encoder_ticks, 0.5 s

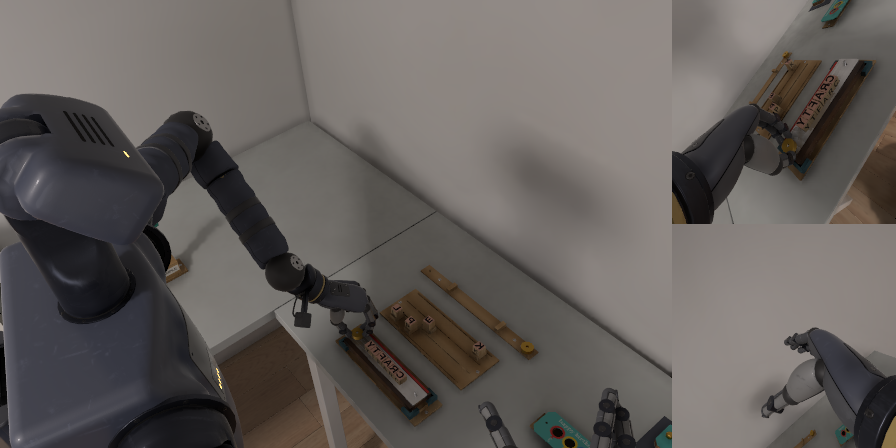R joints -22 35 38 142 -100 32 -118, 418 -276 1305, 50 87 3, 85 -50 20, 96, tips 15 -12 123, 21 106 124, 4 106 125, -13 107 122, -28 104 102. L joints 69 60 -125 118 -6 -42 97, 408 232 865, 5 -2 -100, -95 30 -5, 17, tips 15 -30 124, 23 -64 125, 6 -61 125, -10 -43 56, -22 -42 51. Torso joints 831. Camera 145 -516 1878, 24 70 -67, 90 -42 -12
1799,2441,2479,3666,915,2417,711,96,15,-12,123,21,106,124,4,106,125,-13,107,122,-28,104,102,2830,2736,629,3386,1982,1565,3149,17,15,-30,124,23,-64,125,6,-61,125,-10,-43,56,-22,-42,51,831

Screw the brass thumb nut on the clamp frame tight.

1800,2441,2479,3666,914,2417,712,96,15,-12,123,21,106,124,4,106,125,-13,107,122,-28,104,102,2715,2630,758,3407,2101,1161,3392,27,15,-25,124,24,-70,125,7,-67,125,-10,-43,56,-22,-42,51,831
